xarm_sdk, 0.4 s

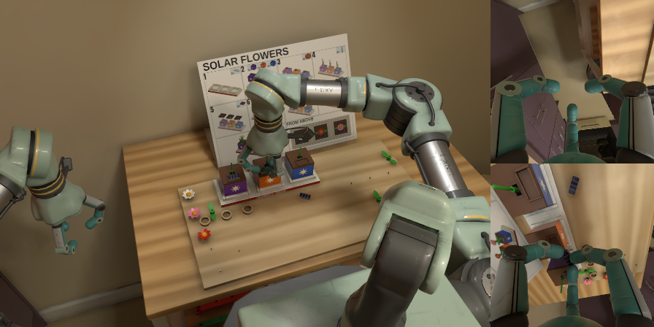R 517 -49 110, 0 1 -100, -68 73 1, 19, tips 0 -23 133, 4 3 131, -20 13 133. L 447 387 146, 0 -1 -100, 30 -95 1, 42, tips 0 29 133, 25 -14 133, -25 -14 133. Base. Camera -115 177 847, 66 -18 -73, -29 -96 -3
right.set_servo_cartesian([516.9, -48.7, 110.2, 179.6, 0.0, -136.8])
right.set_gripper_position(111)
right.move_thumb(0.0, -22.9, 132.9)
right.move_index(4.4, 2.6, 131.4)
right.move_middle(-20.3, 12.6, 132.8)
left.set_servo_cartesian([447.1, 387.0, 146.3, 179.7, 0.0, 17.7])
left.set_gripper_position(249)
left.move_thumb(0.0, 28.8, 132.5)
left.move_index(25.0, -14.3, 132.9)
left.move_middle(-25.1, -14.4, 132.9)
base.move(0.0, 0.0, 0.0)

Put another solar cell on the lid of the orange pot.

right.set_servo_cartesian([537.4, -64.1, 102.4, 180.1, 0.2, -150.1])
right.set_gripper_position(22)
right.move_thumb(0.0, -19.3, 130.8)
right.move_index(2.6, 1.8, 130.1)
right.move_middle(-16.3, 7.6, 129.8)
left.set_servo_cartesian([447.1, 387.2, 146.1, 179.7, 0.0, 17.7])
left.set_gripper_position(250)
left.move_thumb(0.0, 29.1, 133.3)
left.move_index(25.5, -14.8, 132.9)
left.move_middle(-25.6, -14.8, 132.8)
base.move(0.1, -0.1, 0.0)
